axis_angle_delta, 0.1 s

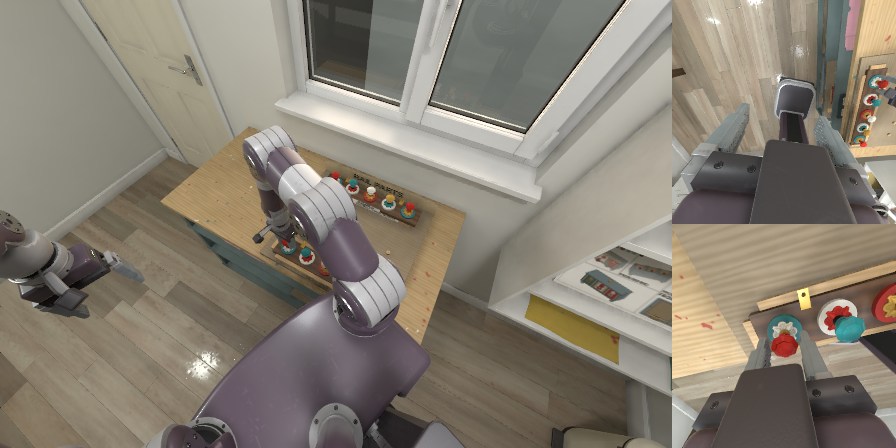R 446 -218 89, 0 0 -100, -98 -22 0, 43. L 415 177 412, 0 0 -100, 0 -100 0, 94. Base. Head -43 57. Camera -6 -47 911, 40 -37 -84, -68 -73 0

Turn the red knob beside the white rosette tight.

right position: 0.0 0.0 0.0; rotation: 0.00 0.00 1.00 28.5
left position: 0.0 0.0 0.0; rotation: 0.18 -0.98 0.01 0.1
base: 0.0 0.0 0.0
